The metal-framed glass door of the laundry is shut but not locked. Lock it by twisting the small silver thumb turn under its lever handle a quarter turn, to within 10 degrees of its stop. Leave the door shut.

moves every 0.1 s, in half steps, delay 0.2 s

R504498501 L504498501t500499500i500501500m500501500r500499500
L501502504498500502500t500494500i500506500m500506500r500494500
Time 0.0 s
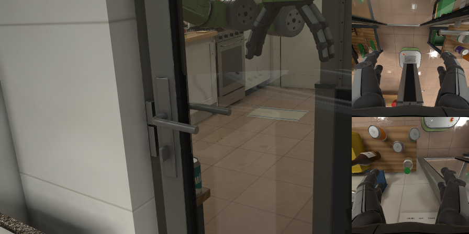C517 R475558518500600500580500440126t518426647i518574647m482574647r482426647e541520550 L551534447500600500420500560126t518574647i518426647m482426647r482574647e613499483

L496510509493500507500t500488500i500512500m500512500r500488500
L489520514485500511500t500488500i500512500m500512500r500488500
L484528521481500515500t500491500i500511500m500511500r500489500
L480534527476500518500t500494500i500511500m500511500r500489500
L478538530474500519500t500495500i500511500m500511500r500489500
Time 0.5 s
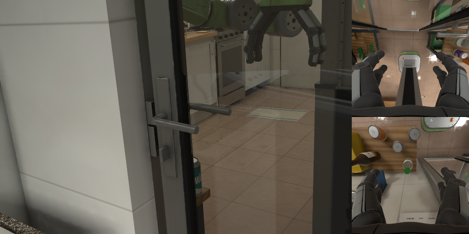C517 R475559518500600500580500440126t518426647i518574647m482574647r482426647e541520550 L548537449494600492420500560107t518562647i518438647m482438647r482562647e614506486

L476540530474500519500t500495500i500511500m500511500r500489500
L476540530473500521500t500494500i500511500m500511500r500489500
L476540528471500521500t500493500i500511500m500511500r500489500
L476540530471500521500t500492500i500511500m500511500r500489500
L474538529473500521500t500491500i500505500m500505500r500495500
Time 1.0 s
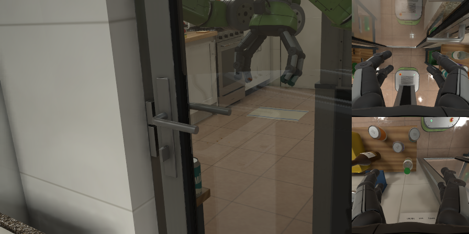C517 R475558518500600500580500440126t518426647i518574647m482574647r482426647e541520550 L541548456477592469420500560083t518553647i518454647m482454647r482546647e618528495

L474540529473500521500t500491500i500505500m500505500r500495500
L474540527471500521500t500491500i500504500m500504500r500496500
L474542527471500523500t500500499i500501500m500501500r500499500
L475542526473502523500t500490499i500517497m500517497r500483497
L473540525473502521500t500497500i500501500m500501500r500499500
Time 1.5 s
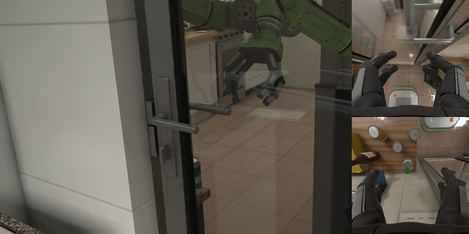C517 R475558518500600500580500440126t518426647i518574647m482574647r482426647e541520550 L532559463461575447420501560060t518540647i518463647m482463647r482537647e625545504

L471542525471500521500t500491499i500511498m500511498r500489498
L471542525471500521500t500500501i500493501m500493501r500507501
L471542523473500521500
L469540520473500521500t500502501
L468544518473500521500
